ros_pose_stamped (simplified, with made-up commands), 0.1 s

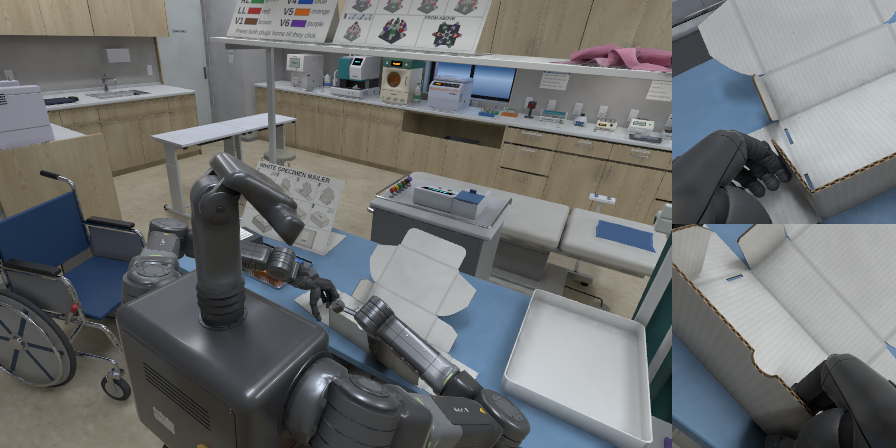R 434 -58 18, -5 0 -100, 100 8 -5, 0, tips 16 37 123, 21 50 125, 4 47 123, -11 44 119, -28 49 110. L 472 135 37, -5 -32 -94, -99 15 0, 50, tips 15 -14 125, 21 -79 125, 4 -79 126, -12 -80 122, -27 -81 110. Base. Camera -287 -373 788, 75 48 -45, 56 -83 4
right_pose: {position: {x: 0.4344, y: -0.0577, z: 0.0182}, orientation: {x: -0.676, y: -0.736, z: 0.017, w: 0.018}}
right_gripper: {position: 0.0000}
right_thumb: {thumb_x: 0.0159, thumb_y: 0.0367, thumb_z: 0.1226}
right_index: {index_x: 0.0213, index_y: 0.0501, index_z: 0.1248}
right_middle: {middle_x: 0.0037, middle_y: 0.0469, middle_z: 0.1226}
right_ring: {ring_x: -0.0112, ring_y: 0.0442, ring_z: 0.1192}
right_little: {little_x: -0.0277, little_y: 0.0494, little_z: 0.1095}
left_pose: {position: {x: 0.4724, y: 0.1349, z: 0.0365}, orientation: {x: 0.643, y: -0.748, z: 0.107, w: 0.127}}
left_gripper: {position: 0.0499}
left_thumb: {thumb_x: 0.0152, thumb_y: -0.0141, thumb_z: 0.1246}
left_index: {index_x: 0.0206, index_y: -0.0787, index_z: 0.1254}
left_middle: {middle_x: 0.0040, middle_y: -0.0793, middle_z: 0.1256}
left_ring: {ring_x: -0.0125, ring_y: -0.0796, ring_z: 0.1217}
left_little: {little_x: -0.0274, little_y: -0.0814, little_z: 0.1097}
base: {forward: 0.0000, left: 0.0000, turn_left: 0.000}

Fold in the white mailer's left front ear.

right_pose: {position: {x: 0.4322, y: -0.0565, z: 0.0114}, orientation: {x: -0.674, y: -0.738, z: 0.020, w: 0.020}}
right_thumb: {thumb_x: 0.0169, thumb_y: 0.0687, thumb_z: 0.1066}
right_index: {index_x: 0.0187, index_y: 0.0309, index_z: 0.1148}
right_middle: {middle_x: 0.0048, middle_y: 0.0419, middle_z: 0.1200}
right_ring: {ring_x: -0.0116, ring_y: 0.0446, ring_z: 0.1195}
right_little: {little_x: -0.0276, little_y: 0.0494, little_z: 0.1095}
left_pose: {position: {x: 0.4652, y: 0.0962, z: 0.0360}, orientation: {x: 0.639, y: -0.744, z: 0.126, w: 0.149}}
left_thumb: {thumb_x: 0.0152, thumb_y: -0.0139, thumb_z: 0.1246}
left_index: {index_x: 0.0214, index_y: -0.0791, index_z: 0.1254}
left_middle: {middle_x: 0.0040, middle_y: -0.0794, middle_z: 0.1255}
left_ring: {ring_x: -0.0125, ring_y: -0.0797, ring_z: 0.1218}
left_little: {little_x: -0.0277, little_y: -0.0805, little_z: 0.1097}
base: {forward: 0.0001, left: -0.0001, turn_left: 0.000}
